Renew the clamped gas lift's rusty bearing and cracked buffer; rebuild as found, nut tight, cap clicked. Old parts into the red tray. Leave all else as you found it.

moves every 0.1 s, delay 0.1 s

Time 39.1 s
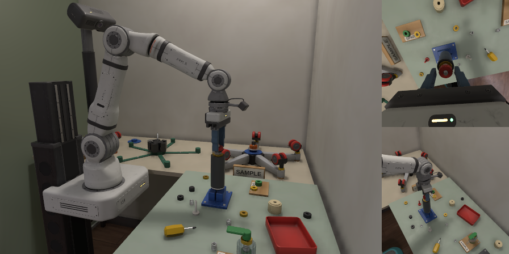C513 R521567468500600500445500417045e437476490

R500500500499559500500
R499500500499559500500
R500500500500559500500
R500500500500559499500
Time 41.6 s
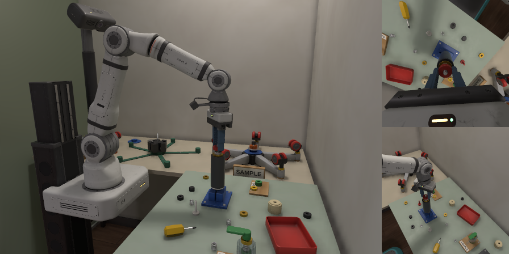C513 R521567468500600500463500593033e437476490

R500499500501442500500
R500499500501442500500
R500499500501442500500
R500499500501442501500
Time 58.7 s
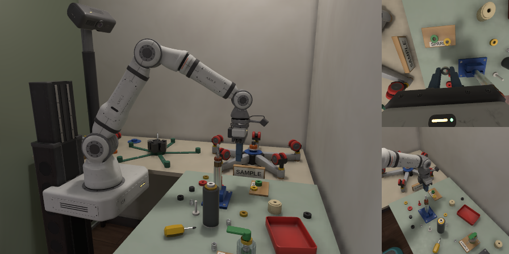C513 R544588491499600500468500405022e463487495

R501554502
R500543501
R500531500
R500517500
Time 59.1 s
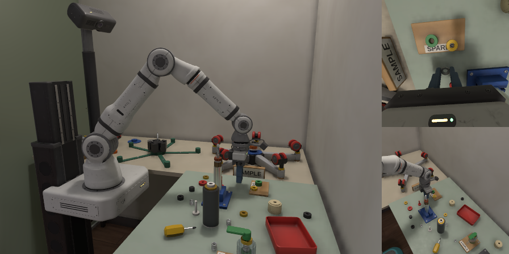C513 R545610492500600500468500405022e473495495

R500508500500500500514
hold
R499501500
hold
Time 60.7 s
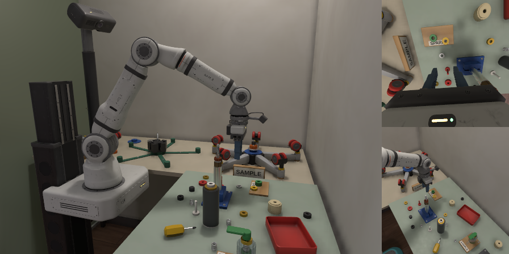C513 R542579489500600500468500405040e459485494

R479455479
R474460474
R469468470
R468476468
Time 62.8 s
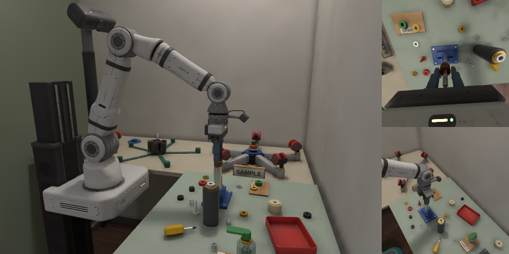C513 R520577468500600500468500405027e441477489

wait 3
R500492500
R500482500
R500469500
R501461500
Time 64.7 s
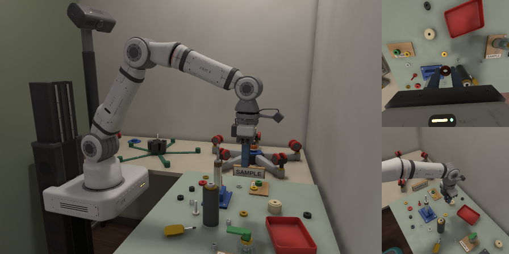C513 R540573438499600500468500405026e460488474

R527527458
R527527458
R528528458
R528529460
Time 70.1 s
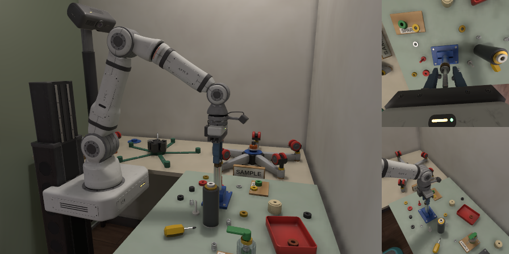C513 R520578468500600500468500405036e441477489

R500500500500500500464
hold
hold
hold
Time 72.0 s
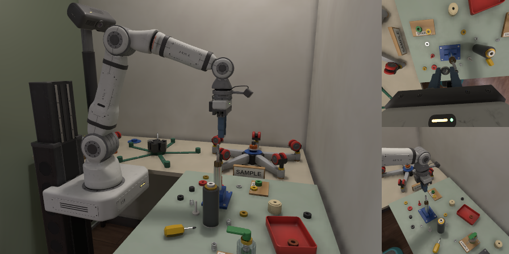C513 R525558476500600500468500405022e438476492

R527528544500500500500
R526532542
R524536540
R521542534
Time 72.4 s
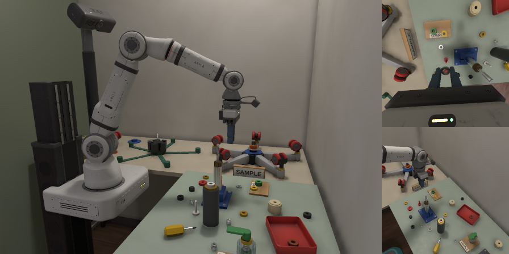C513 R536570493500600500468500405022e450480496

R518547528
R513552522
R509555516
R505555510
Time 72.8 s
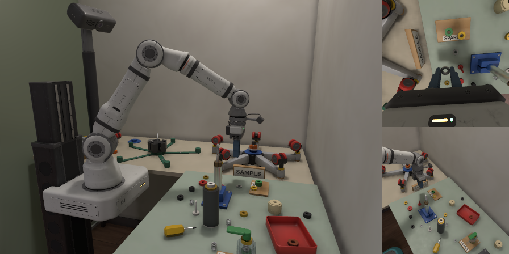C513 R544589505500600500468500405022e463487501

R502553505
R500543502
R500531501
R500517500
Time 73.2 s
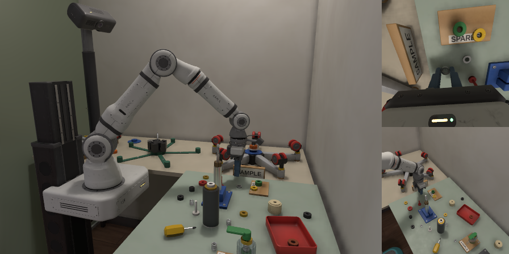C513 R546610508500600500468500405022e473495502

R500508500500499500514
hold
R499501500500500500500
hold
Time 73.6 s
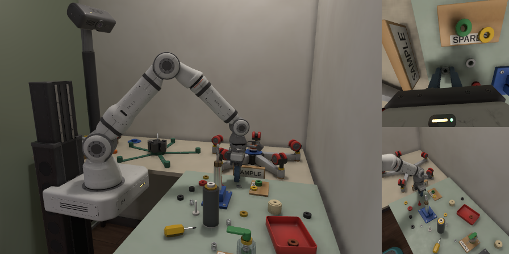C513 R546615508500600500469500405026e476497503

hold
hold
R500493500500500500504
R500484500
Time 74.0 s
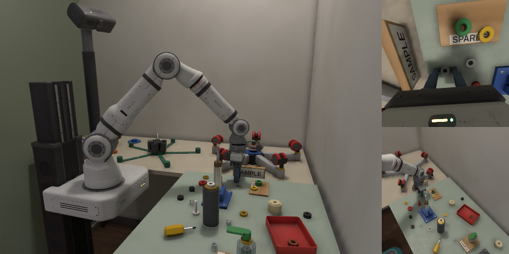C513 R546615508500600500468500405039e476497503

R500469499
R499458497
R497449495
R495446492
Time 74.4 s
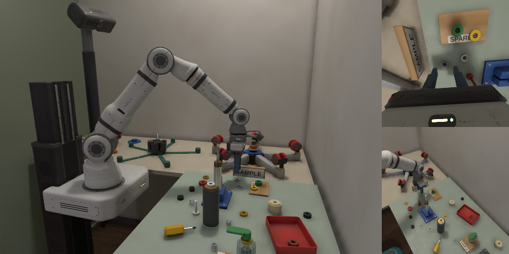C513 R545601507500600500469500405040e470493502

R493446488
R490448483
R487451478
R484454474
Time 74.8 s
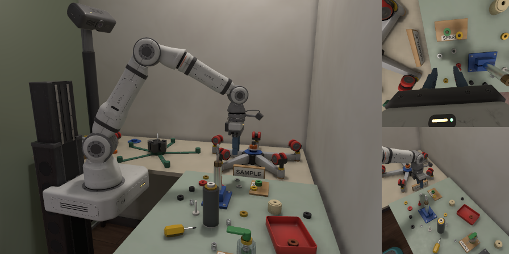C513 R542580502500600500469500405040e459485499

R481459468
R478463464
R475470460
R474475458
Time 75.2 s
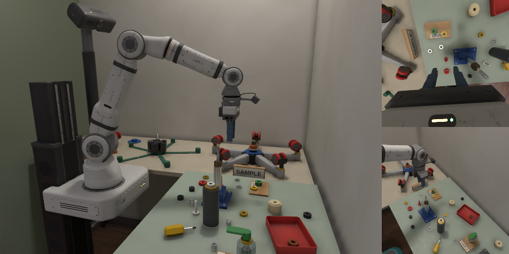C513 R534563489501600500469501405040e447479495

R474482457
R475489459
R480500468
R486512479
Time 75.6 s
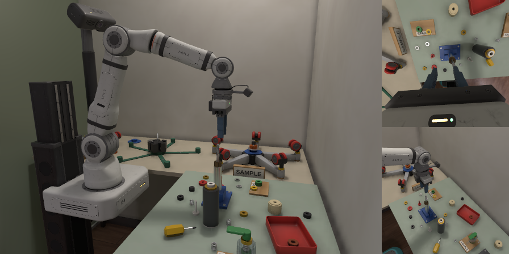C513 R523557472501600500469501405040e437475491

R493526489
R497538496
R499544500
R500543501
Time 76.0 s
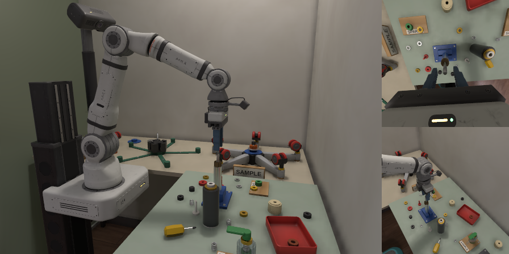C513 R520569468500600500469500405040e437476490

R500533500
R500522500
R500511500
R499505501
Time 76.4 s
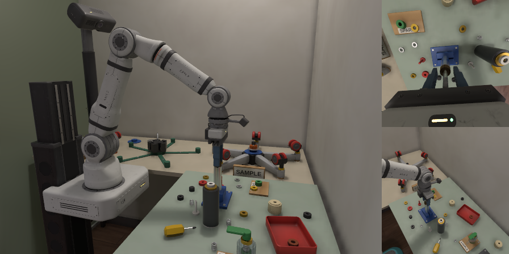C513 R521581468500600500469500405040e443478488

hold
hold
R500499500500500500460
hold
hold
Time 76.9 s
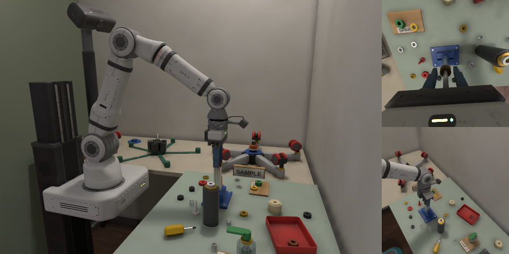C513 R520582468500600500469500405040e443478488

hold
hold
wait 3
R500493500
R500483500
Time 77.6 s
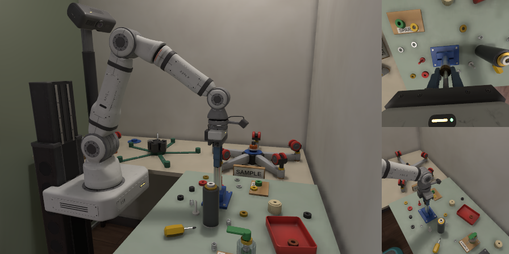C513 R520582468500600500469500405026e443478488

R500469500
R500459500
R500454499
R501456499
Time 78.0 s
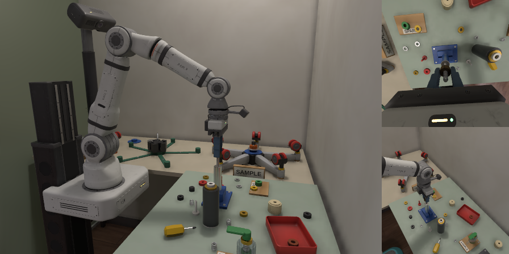C513 R520571468500600500469500405026e438476489

R504468496
R508482491
R516499482
R523512474
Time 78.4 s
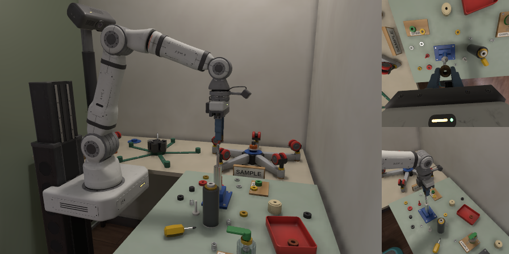C513 R522557466500600500469500405026e436475490

R528523468
R530528465
R530530464
R531530464
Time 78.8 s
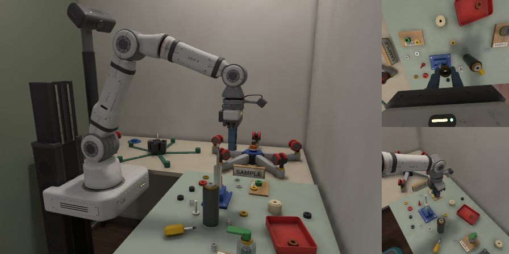C513 R532564454500600500469500405026e449481483

R531530464
R531530464
R531530464
R531530464
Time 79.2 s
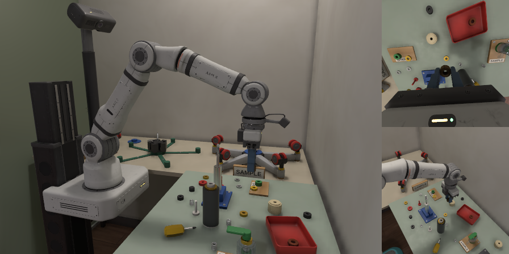C513 R545577439500600500469500405026e464491474

R530530464
R530531465
R528533468
R525534472
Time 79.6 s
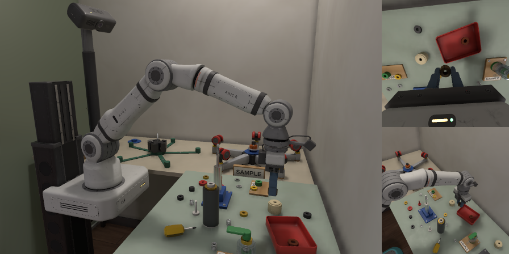C513 R558589424500600500469500405026e478507463

R516530481
R508525490
R502515498
R500507500500500500500
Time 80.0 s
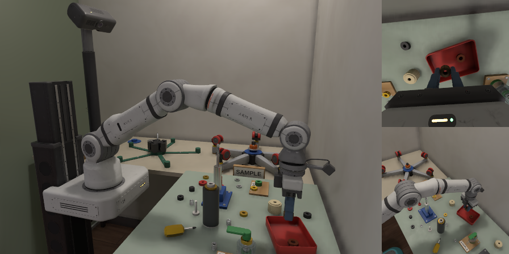C513 R565601416500600500469500405026e486521457

hold
hold
R500508501
R500516501
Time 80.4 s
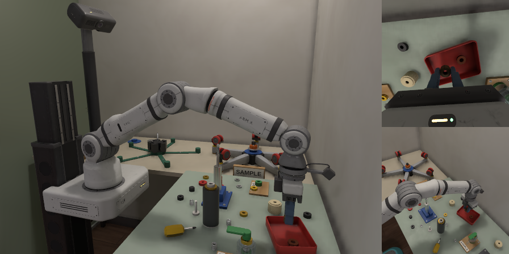C513 R565603416500600500469500405026e486522457

R500523500
R499522500
R499516500
R499508500500500500510
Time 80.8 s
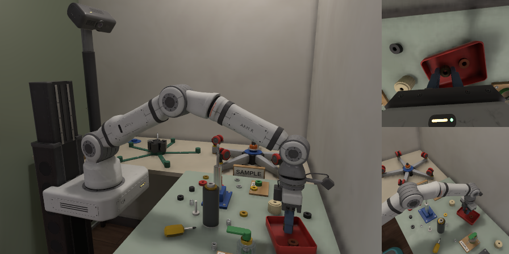C513 R565611416500600500469500405026e487525456

R500503500
hold
hold
hold
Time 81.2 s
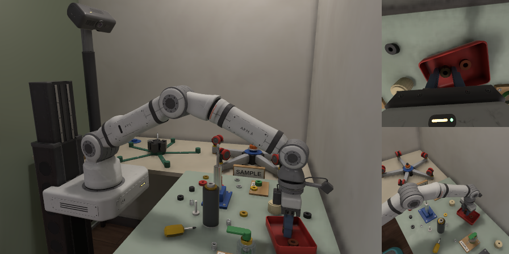C513 R565613416500600500469500405035e488525456

hold
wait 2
R500492500500500500504
R500482500
R500466502
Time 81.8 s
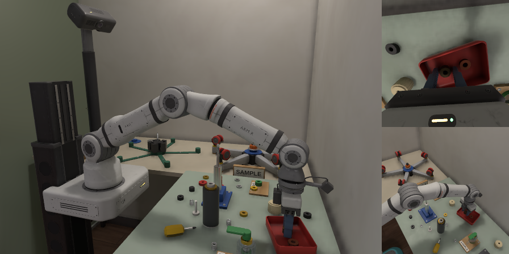C513 R565612416500600500469500405036e488525456

R500456506500499500500
R501453518500497500500
R500459531500496500500
R500472544500495500500
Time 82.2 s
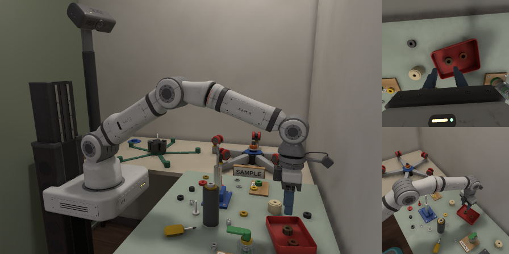C513 R565595421500600500471500404040e485518459

R499484553500495500500
R500494558500494500500
R500497560500494500500
R499499560501493500500
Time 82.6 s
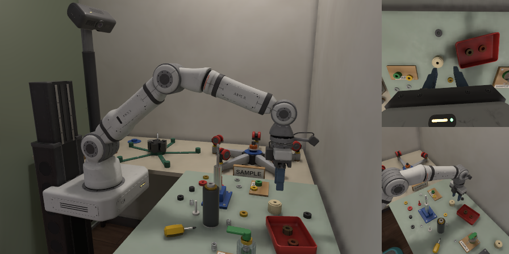C513 R565589442500600500479500402040e481508470

R499500559501493500500
R500500559500494500500
R500501559500494500500
R500504559500494500500
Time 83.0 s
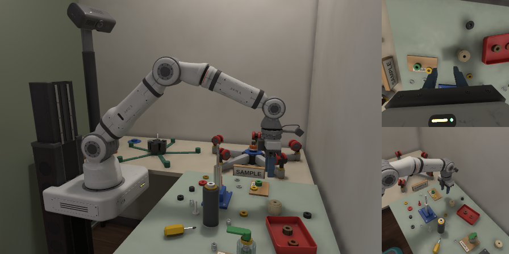C513 R565589467500600500487500401040e479502482

R499510556501494500500
R499522548501495500500
R499532537500496500500
R500535522500497500500
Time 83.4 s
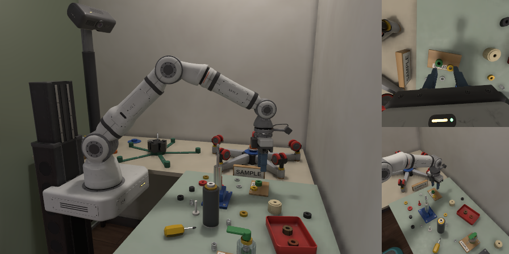C513 R565595488500600500495500400040e479501492

R500530511
R500519503501499500500
R499509501
hold
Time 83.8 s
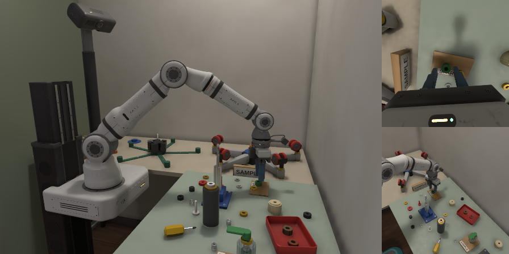C513 R565606493500600500498500400040e483505495

hold
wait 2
R500506499
R499513498
R499516498
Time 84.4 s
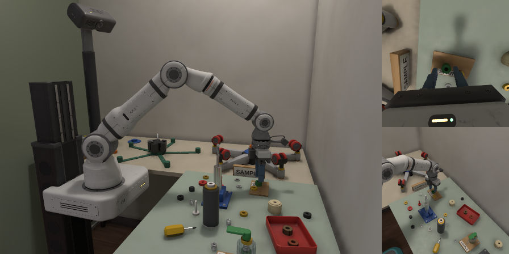C513 R565607492500600500498500400040e484505495

R499513499
R500510500
R500507500
R500504500
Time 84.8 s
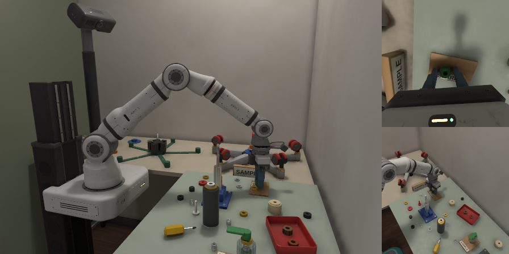C513 R565613492500600500498500400040e485507495

R500504500
hold
R500504500500500501460
hold
hold
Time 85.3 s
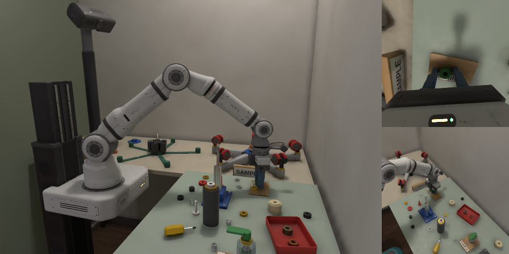C513 R565613492500600500498500400039e486507495

hold
hold
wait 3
R500496500
R500486500
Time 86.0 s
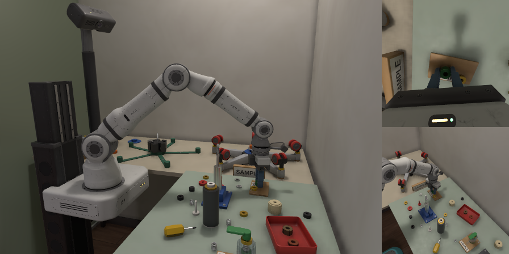C513 R565613492500600500498500400025e486507495

R499467500500501500500
R497453499500503499500
R493445496500504500500
R487444492500505500500
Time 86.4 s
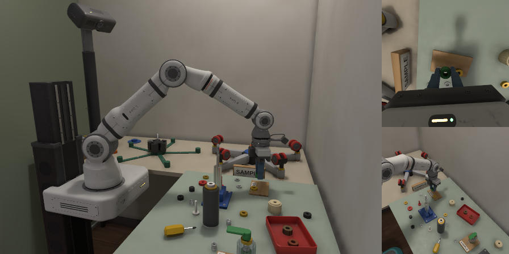C513 R564601492500600500496500400025e481503495

R481445489500506500500
R475448486500507500500
R468453482499508501500
R463458479500508501500
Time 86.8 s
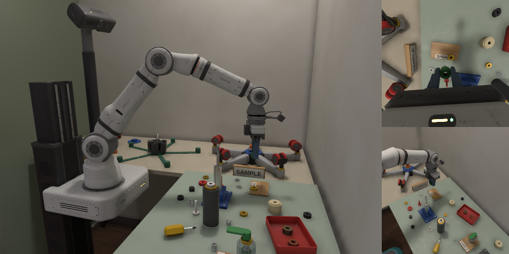C513 R557579488501600500488501401025e469492493

R458464477500508501500
R456469475500507500500
R454472474500507501500
R454474475500506501500
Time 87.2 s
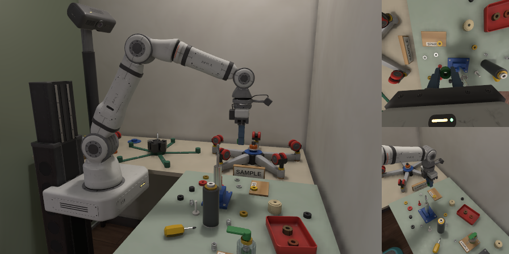C513 R540564478501600500477500403025e452481491

R460481478500505501500
R467489482499504500500
R479503488
R488514493
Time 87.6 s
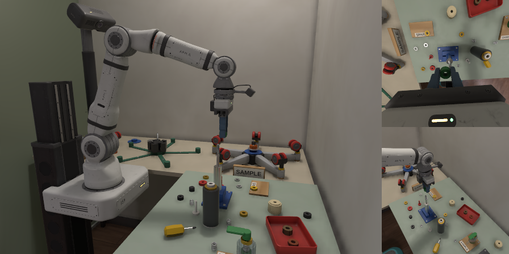C513 R524556469500600500470500405025e437476490

R496515497500501501500
R499509499
R500503500500500500500
hold
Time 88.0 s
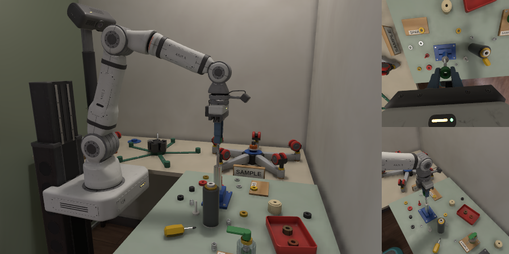C513 R521561468500600500468500405025e436475490

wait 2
R500500500
R500502500
R500504500
R500505500
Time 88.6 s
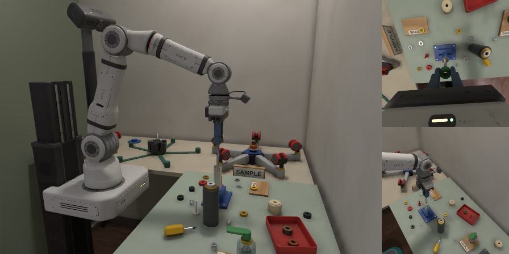C513 R521561468500600500469500405025e436475490

R500505500
R500505500
R500504500
hold
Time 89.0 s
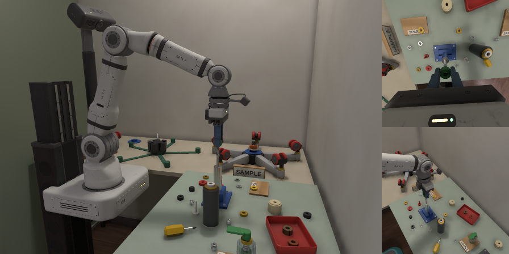C513 R521564468500600500469500405025e437476490

hold
hold
R500508500
R500517500
R499529501
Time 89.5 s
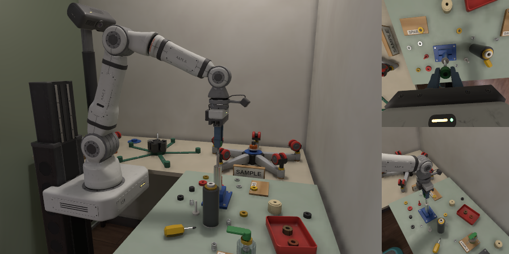C513 R521565468500600500469500405025e437476490

R499535501
R499534500
R499528500
R499517500
